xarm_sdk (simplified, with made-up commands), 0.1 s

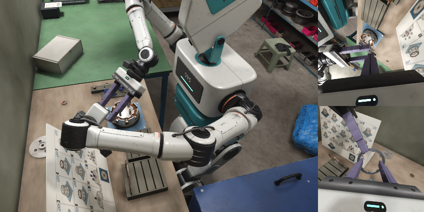R 489 0 194, 76 23 -61, 30 -96 1, 60. L 515 40 226, -32 -68 -66, 76 23 -61, 1. Base. Camera 565 572 855, -31 -59 -74, -91 41 5
right.set_servo_cartesian([489.5, 0.1, 193.8, 179.3, -52.4, 17.7])
right.set_gripper_position(400)
left.set_servo_cartesian([514.6, 40.2, 225.6, -137.4, 26.0, 129.1])
left.set_gripper_position(7)
base.move(0.0, 0.0, 0.0)

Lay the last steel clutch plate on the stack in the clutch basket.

right.set_servo_cartesian([489.5, 0.1, 194.0, 179.4, -52.5, 17.6])
right.set_gripper_position(415)
left.set_servo_cartesian([514.7, 40.4, 225.8, -137.4, 26.0, 129.1])
left.set_gripper_position(133)
